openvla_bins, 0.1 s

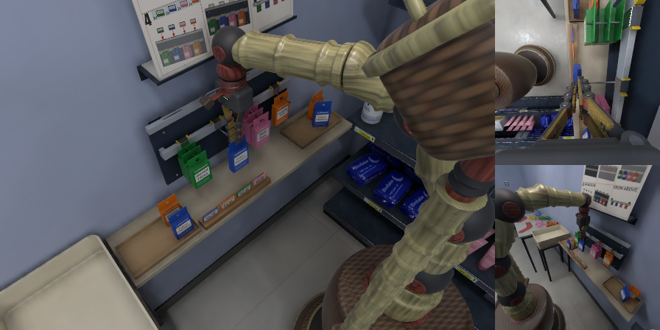R -29 -80 928, 3 64 77, -66 -56 50, 1. Base. Camera 935, -3 -64 -77

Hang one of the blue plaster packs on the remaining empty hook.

128 128 128 128 128 128 0 128 128 128
